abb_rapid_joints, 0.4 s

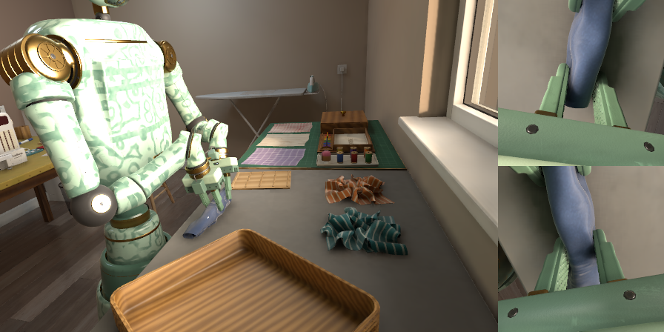R joints 21 12 -65 112 52 -115 18, 297 17 29, 18 17 -97, 98 -3 18, 27. L joints 9 33 -47 124 57 -94 -10, 299 91 30, 15 -34 -93, -98 3 -17, 26. Torso joints 369. Base. Camera 670 -792 454, -28 90 -33, 96 27 -8
T_ROB_R: MoveAbsJ [21.3,11.9,-64.6,111.7,51.9,-115.1,17.7], vmax, fine, tool0;
T_ROB_R: g_MoveTo 26.8;
T_ROB_L: MoveAbsJ [9.3,32.6,-46.6,123.9,57.3,-94.2,-10.0], vmax, fine, tool0;
T_ROB_L: g_MoveTo 25.6;
Set_torso [369.4];
Set_base [0.0,0.0,0.0];

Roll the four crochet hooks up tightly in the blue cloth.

T_ROB_R: MoveAbsJ [21.8,12.7,-66.7,111.5,46.2,-111.5,16.6], vmax, fine, tool0;
T_ROB_R: g_MoveTo 25.1;
T_ROB_L: MoveAbsJ [8.2,32.6,-46.9,123.6,51.3,-90.3,-12.4], vmax, fine, tool0;
T_ROB_L: g_MoveTo 23.2;
Set_base [0.1,-0.1,0.0];
